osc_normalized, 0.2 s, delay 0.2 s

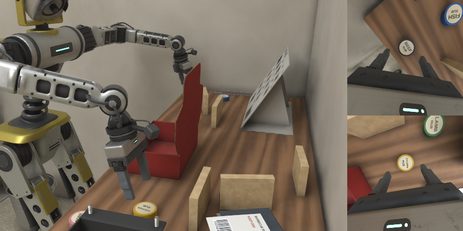R 549 -354 81, 24 0 -97, 0 -100 0, 80. L 369 601 69, 18 18 -97, 71 -71 0, 80. Base. Camera 869 -1007 515, -31 89 -34, 94 33 0

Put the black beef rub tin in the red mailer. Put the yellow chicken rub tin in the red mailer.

[0.054, -0.002, -0.191, 0.000, 0.000, 0.000, -0.34, 0.039, 0.033, -0.189, 0.000, 0.000, 0.000, -0.34, 0.000, 0.000, 0.000]
